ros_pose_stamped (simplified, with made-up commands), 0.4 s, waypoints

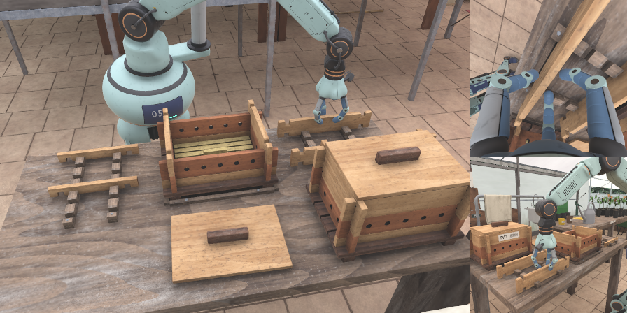R 392 445 68, 0 0 -100, 96 -29 0, 40, tips 0 -27 147, 25 14 146, -25 14 147. Base. Camera 1187 -293 775, -68 35 -64, 46 89 -1
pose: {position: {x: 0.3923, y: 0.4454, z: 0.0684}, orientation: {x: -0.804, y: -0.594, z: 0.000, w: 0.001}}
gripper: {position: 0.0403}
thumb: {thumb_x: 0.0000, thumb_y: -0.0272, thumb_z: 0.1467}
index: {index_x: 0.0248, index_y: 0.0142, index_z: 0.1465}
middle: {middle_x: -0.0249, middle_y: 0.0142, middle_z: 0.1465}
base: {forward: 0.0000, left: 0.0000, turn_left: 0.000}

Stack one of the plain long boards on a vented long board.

pose: {position: {x: 0.3923, y: 0.4454, z: 0.0584}, orientation: {x: -0.804, y: -0.594, z: -0.003, w: -0.002}}
gripper: {position: 0.0149}
thumb: {thumb_x: 0.0000, thumb_y: -0.0177, thumb_z: 0.1468}
index: {index_x: 0.0130, index_y: 0.0074, index_z: 0.1465}
middle: {middle_x: -0.0131, middle_y: 0.0074, middle_z: 0.1466}
base: {forward: -0.0003, left: -0.0001, turn_left: 0.000}
